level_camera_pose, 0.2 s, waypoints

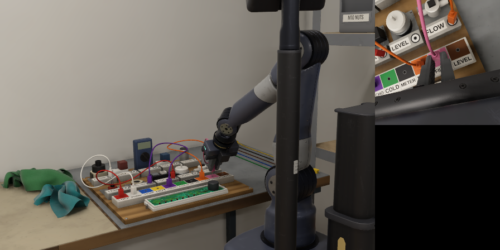R 76 473 1449, -21 82 54, 93 0 37, 13. Base. Camera 547, -1 22 98, 100 3 0
R519618612479582554593500537013 B500500500

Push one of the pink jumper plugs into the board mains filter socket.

R519620612479582554593500537000
